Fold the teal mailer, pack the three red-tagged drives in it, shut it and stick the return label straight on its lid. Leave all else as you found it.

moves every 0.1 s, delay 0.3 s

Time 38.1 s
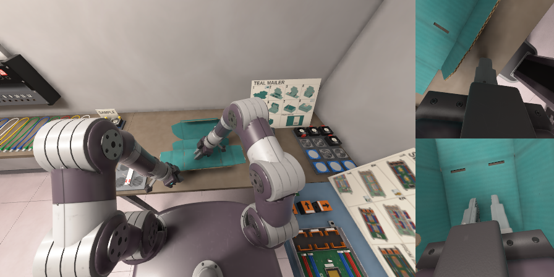C552 R481670350446584495489499599024e524564317 L464666314534592517550498413000e446548281 E495552

L495501501e498500502
hold
hold
L498498515499501501500
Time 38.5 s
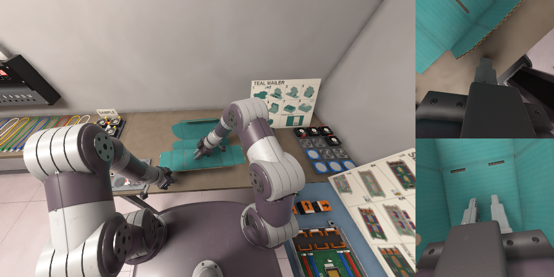C552 R481670350446584495489499599024e524564318 L457668315535590524566494425000e441550280 E495552

L495498529499503501500
L495499530
L496500523
L499496523
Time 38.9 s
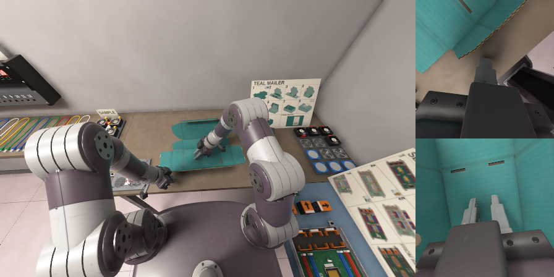C552 R481670350446584495489499599024e524564318 L456668317534591524566495425000e441550283 E495552

L502492526
L508491527500500500500
L514492524
L520495517
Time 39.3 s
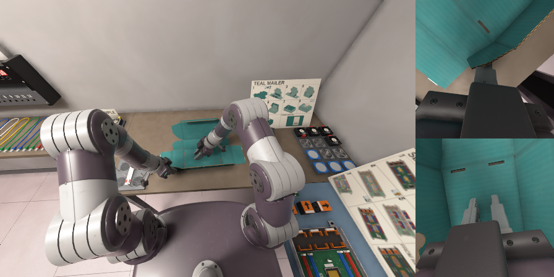C552 R481670350446584495489499599024e524564318 L455667328535591522564494424000e440550291 E495552

L523496511
L524499504
L524501498
L521503493
